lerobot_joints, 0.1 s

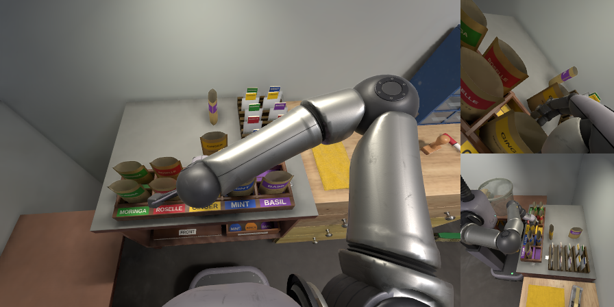R joints 105 22 75 135 -119 -88 115, 354 48 108, -3 0 -100, 100 2 -3, 51, tips 13 7 105, 20 71 106, 6 71 106, -8 34 54. Torso joints 789. Base. Head -4 57. Camera 121 -6 589, 54 -4 -84, -7 -100 0
{"j1.pos": 105.1, "j2.pos": 22.5, "j3.pos": 75.4, "j4.pos": 135.1, "j5.pos": -119.4, "j6.pos": -87.7, "j7.pos": 114.8, "grip.pos": 64, "thumb_x.pos": 12.6, "thumb_y.pos": 7.2, "thumb_z.pos": 104.9, "index_x.pos": 20.4, "index_y.pos": 70.8, "index_z.pos": 105.8, "middle_x.pos": 5.6, "middle_y.pos": 71.3, "middle_z.pos": 105.6, "ring_x.pos": -8.1, "ring_y.pos": 33.8, "ring_z.pos": 54.0, "t1.pos": 789.2, "forward.pos": 0.0, "left.pos": 0.0, "turn_left.pos": 0.0, "pan.pos": -4.0, "tilt.pos": 57.0}

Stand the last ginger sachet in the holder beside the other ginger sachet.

{"j1.pos": 105.2, "j2.pos": 22.5, "j3.pos": 75.6, "j4.pos": 134.9, "j5.pos": -119.1, "j6.pos": -87.7, "j7.pos": 114.5, "grip.pos": 64, "thumb_x.pos": 12.7, "thumb_y.pos": 7.0, "thumb_z.pos": 104.9, "index_x.pos": 20.3, "index_y.pos": 71.3, "index_z.pos": 105.7, "middle_x.pos": 5.6, "middle_y.pos": 71.0, "middle_z.pos": 105.2, "ring_x.pos": -8.1, "ring_y.pos": 33.7, "ring_z.pos": 55.4, "t1.pos": 789.2, "forward.pos": 0.1, "left.pos": 0.2, "turn_left.pos": 0.0, "pan.pos": -4.0, "tilt.pos": 57.0}
